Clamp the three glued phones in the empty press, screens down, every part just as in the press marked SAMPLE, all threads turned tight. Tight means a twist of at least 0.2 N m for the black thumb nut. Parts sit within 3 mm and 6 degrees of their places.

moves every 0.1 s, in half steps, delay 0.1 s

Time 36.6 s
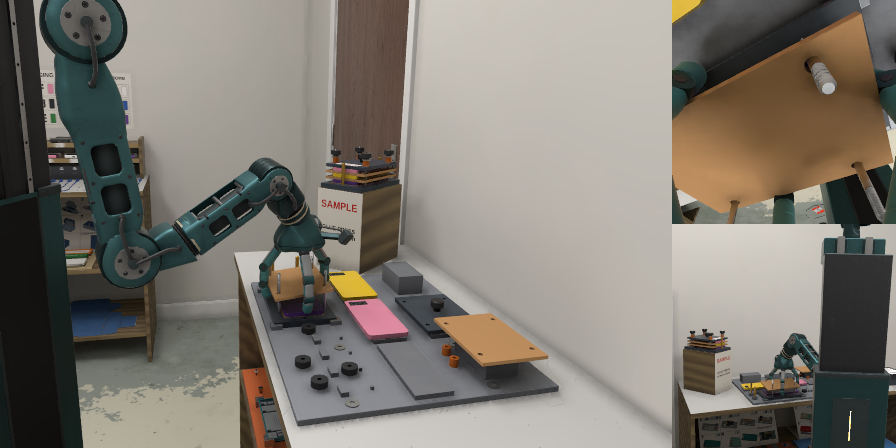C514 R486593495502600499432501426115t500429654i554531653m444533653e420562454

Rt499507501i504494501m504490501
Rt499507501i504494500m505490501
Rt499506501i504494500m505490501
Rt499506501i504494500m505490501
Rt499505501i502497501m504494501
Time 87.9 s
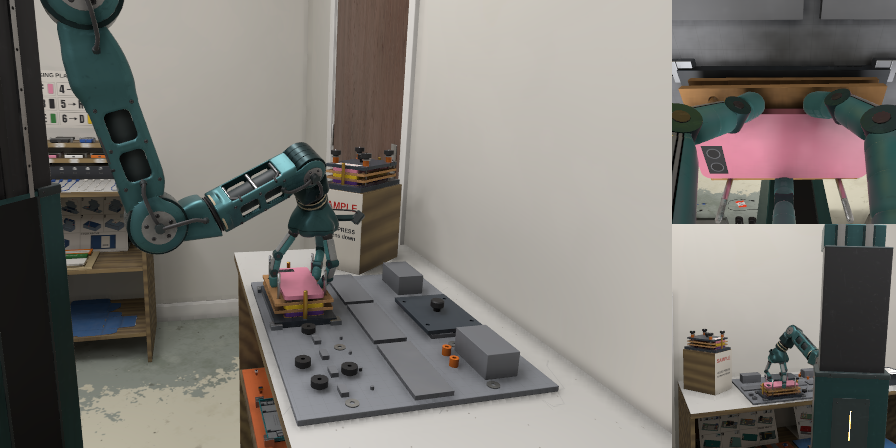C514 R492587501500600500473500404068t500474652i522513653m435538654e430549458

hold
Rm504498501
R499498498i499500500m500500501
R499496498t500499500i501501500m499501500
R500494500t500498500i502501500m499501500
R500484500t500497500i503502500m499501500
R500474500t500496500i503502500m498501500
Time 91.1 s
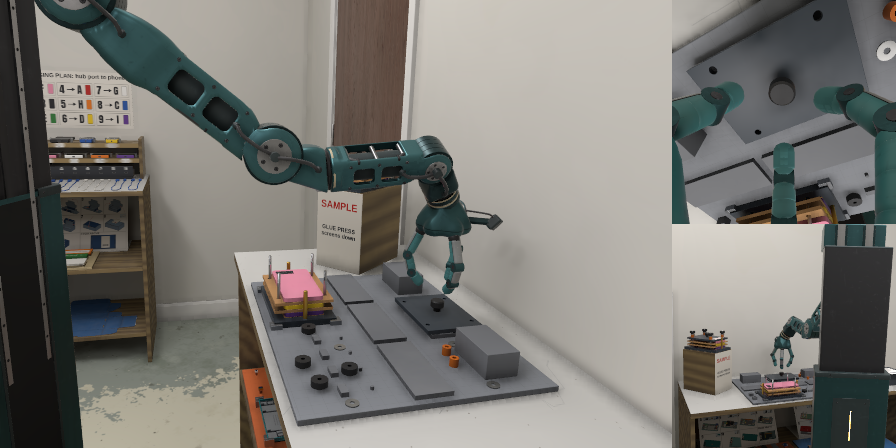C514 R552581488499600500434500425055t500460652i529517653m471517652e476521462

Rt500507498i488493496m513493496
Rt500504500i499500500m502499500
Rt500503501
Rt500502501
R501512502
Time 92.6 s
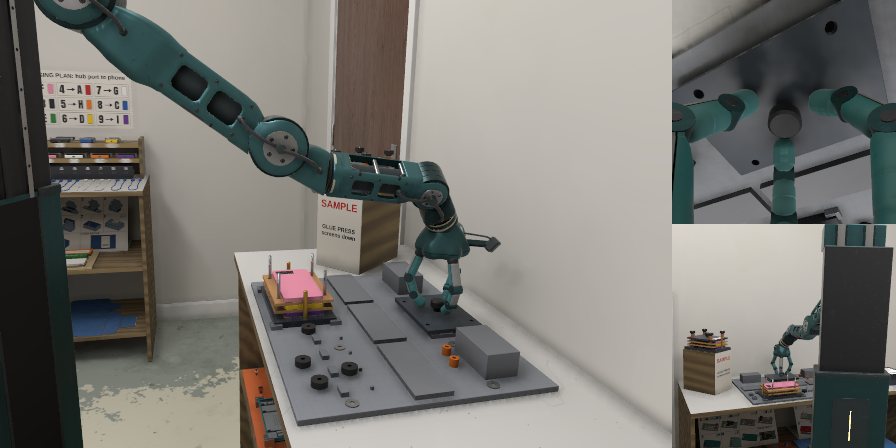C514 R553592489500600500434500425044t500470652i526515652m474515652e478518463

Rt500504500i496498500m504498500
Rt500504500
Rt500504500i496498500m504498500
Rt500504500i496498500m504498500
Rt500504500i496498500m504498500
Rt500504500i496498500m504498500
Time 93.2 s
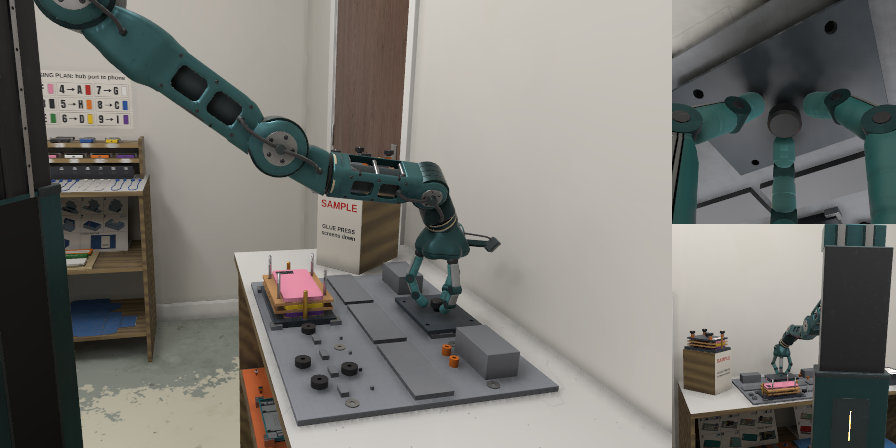C514 R553592488500600500434500425033t500475652i522512652m479512652e478518463

Rt500504500i496498500m504498500
Rt500504500i496498500m504498500
Rt500504500i496498500m504498500
Rt500499500i499499500m501500500
Rt500506497i491495495m509495495
Rt500514493i481489489m519489489
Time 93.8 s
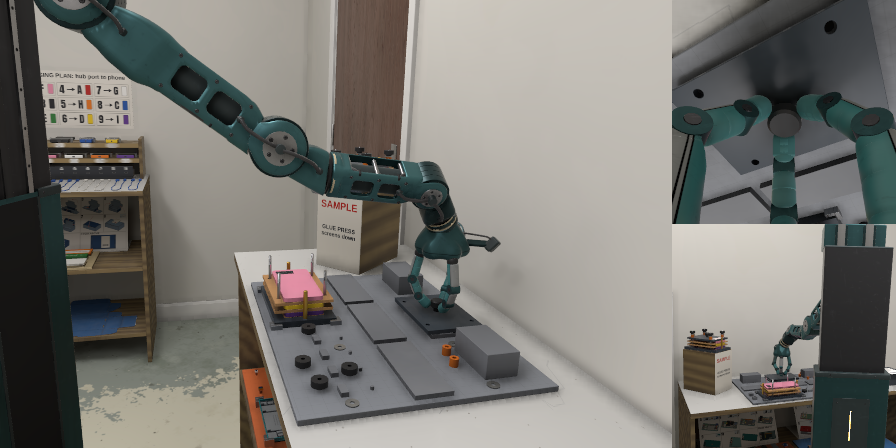C514 R553592488500600500434500425024t500480653i517510653m483510653e478518463

Rt500521489i473485482m526485482
R500496500
R500480500
R501454502m525486484
R494428502
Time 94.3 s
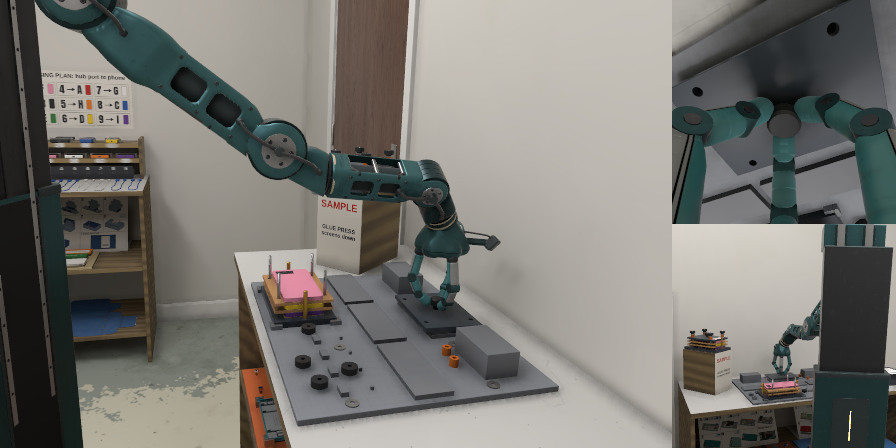C514 R553590488500600500434500425019t500482651i516509652m484509652e478519462

R480410502
R450420506
R427440511
R406466514
R400480516
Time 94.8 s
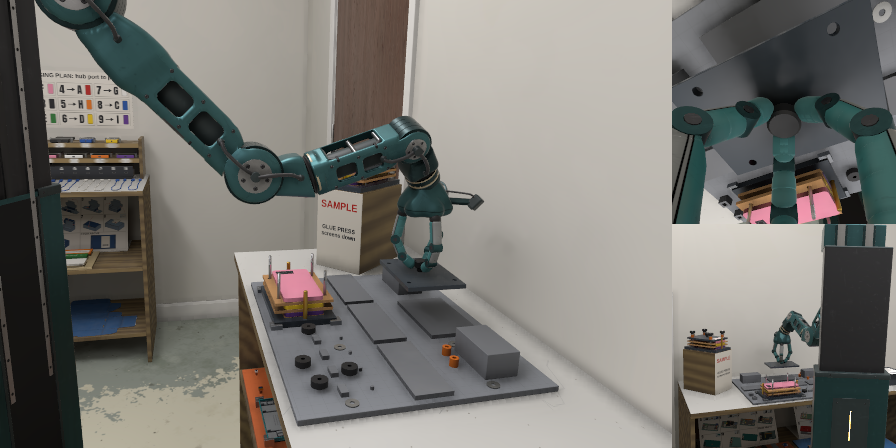C514 R541572490501600500434501425019t500482651i516509652m485509652e468529462

R397488515
R397490515
R397490515
R397490515
R399490514
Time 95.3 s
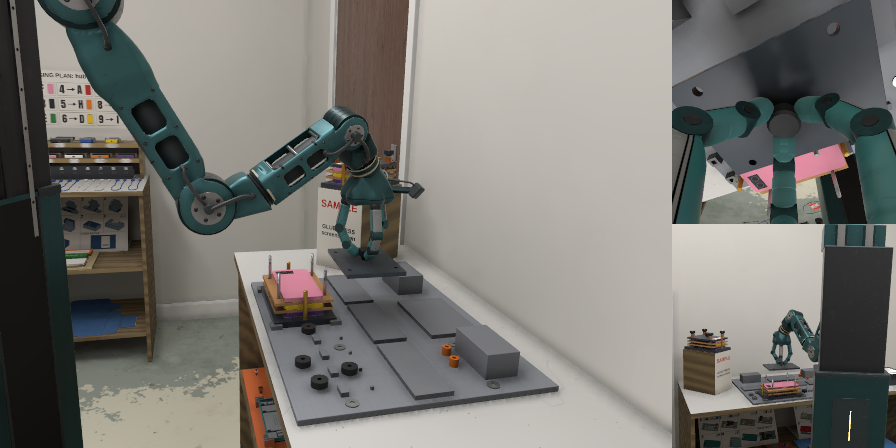C514 R515569494501600500434501425019t500482651i516509652m485509652e449542462

R397490515
R399490514
R402492514
R424502511
R451514508
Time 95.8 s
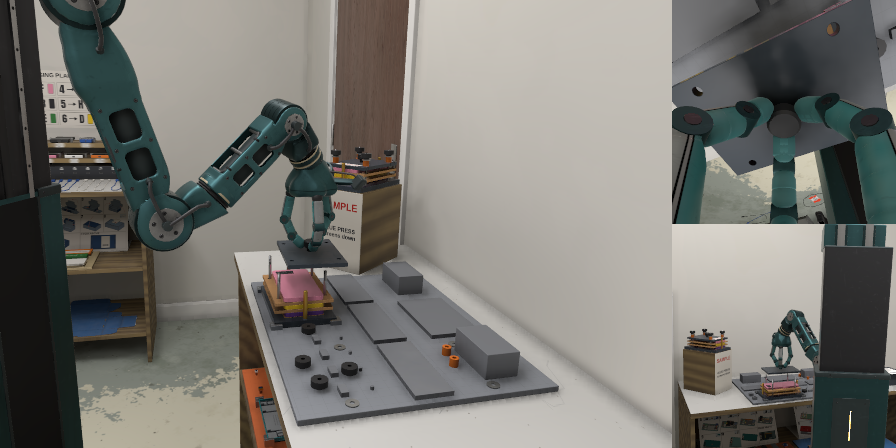C514 R489567498501600500434501425019t500482651i516509652m484509652e432549460

R478514504
hold
R500500500
hold
hold
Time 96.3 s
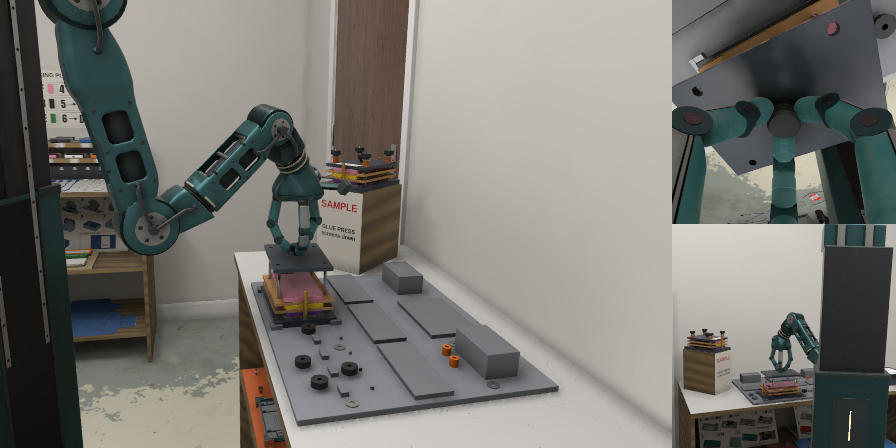C514 R485570499500600500434500425019t500482651i516509652m485509652e426550458

R498504501500496500500
R500512500500492500500
R500520500
R499524498
R499532498
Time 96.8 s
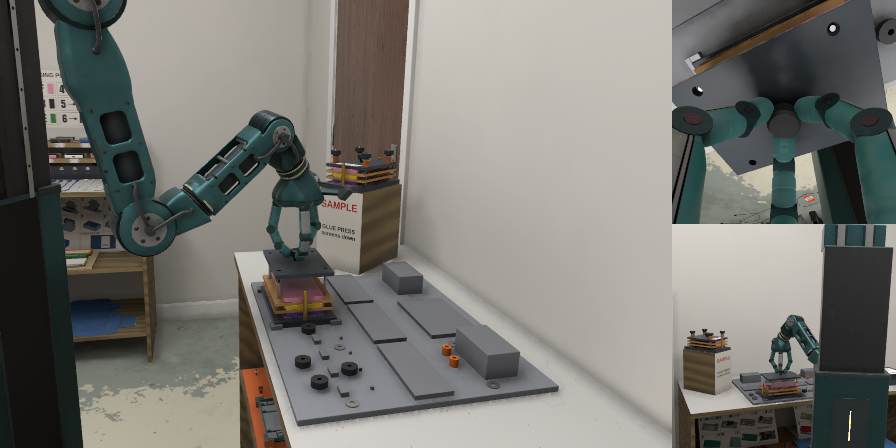C514 R484573499500600500437500423019t500482651i516509652m485509652e425550457

R500538500
R500534500
R499524498
R500512500
hold
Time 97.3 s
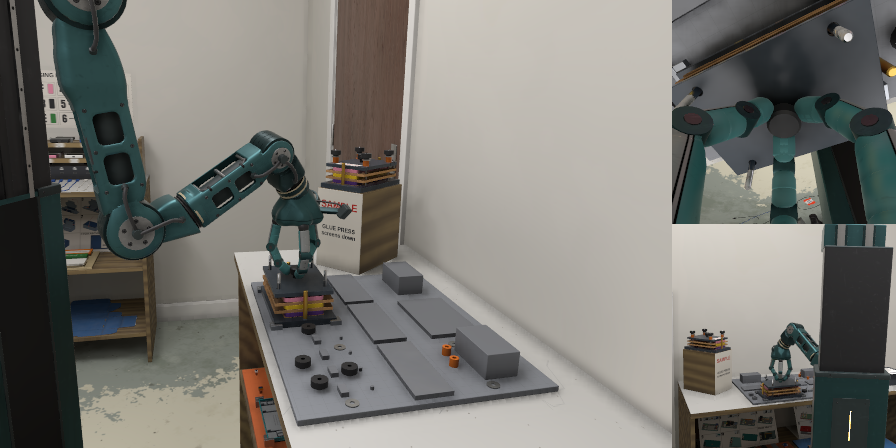C514 R484581499500600500437500423019t500482651i516509652m485509652e421551455

hold
R499502498t500516492i478487486m521488487
Rt500507497i490494495m509495495
Rt500499500i500500501m500500501
Rt500499500i501501500m499500500
Rt500499500i501501500m499501500
Rt500498499i502501499m498501499
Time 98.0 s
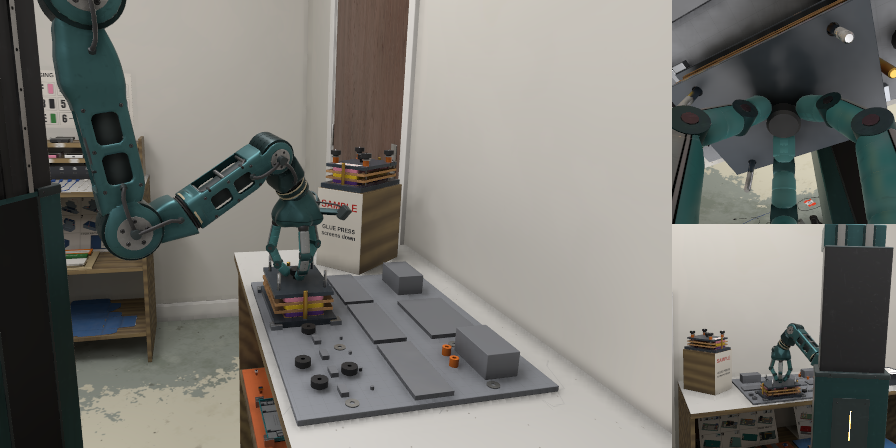C514 R485582499500600500437500423023t500480652i517510653m483510652e421551455

Rt500497500i503502500m497502500
Rt500497500
R500498500m498501500
R500480500i502501500m498501500
R503458498t500499500
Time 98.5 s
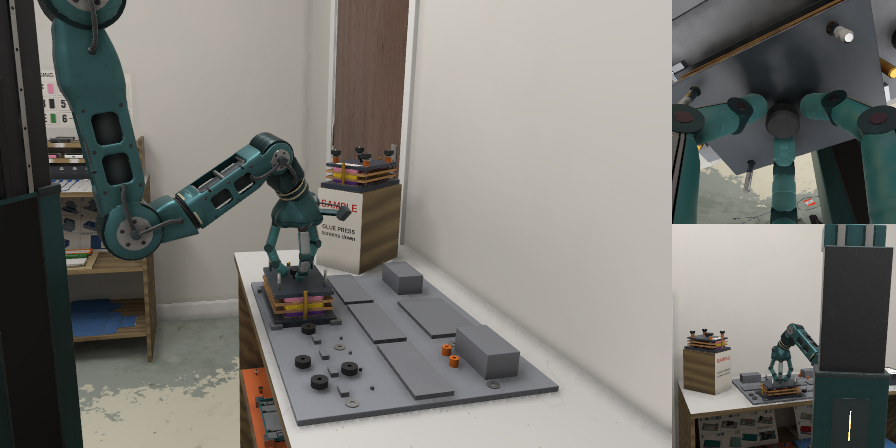C514 R484582499500600500437500422030t500476652i520512652m480512652e421551455

R523444484500504500500t500499501
R545442467501510502500
R564462449501514502500
R576490438501516502500
R582510433501518502500
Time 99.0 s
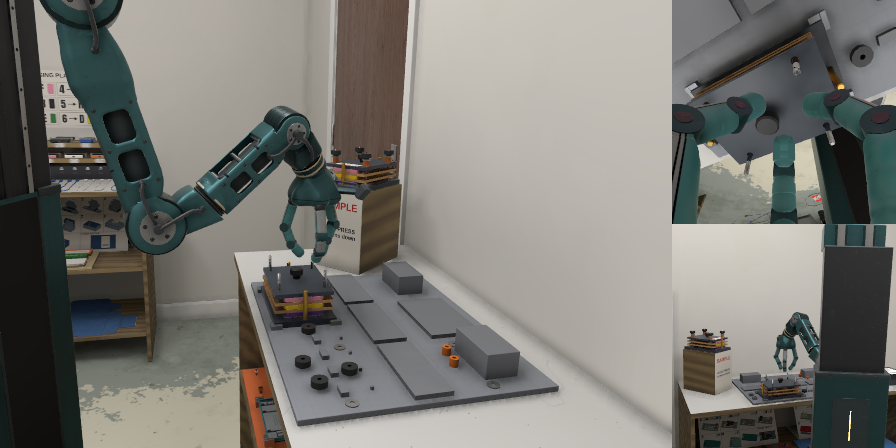C514 R494570491500600501431500427033t500475653i522512652m479512652e430549457

R582514433501520502500
R582516433501520502500t500499500
R584516435503518500500
R584516432502518499500
R582514433500518500500
